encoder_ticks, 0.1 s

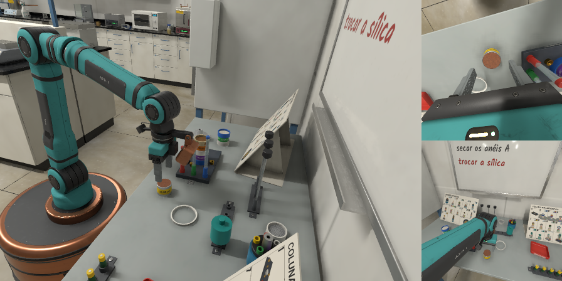R joints 19 0 105 0 75 -15, 615 -194 90, 0 0 -100, 7 100 0, 72. Camera 855 -831 588, -12 87 -49, 98 18 7
2268,2045,3246,2048,2898,1873,72

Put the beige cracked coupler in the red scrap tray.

2260,2038,3179,2048,2973,1881,72
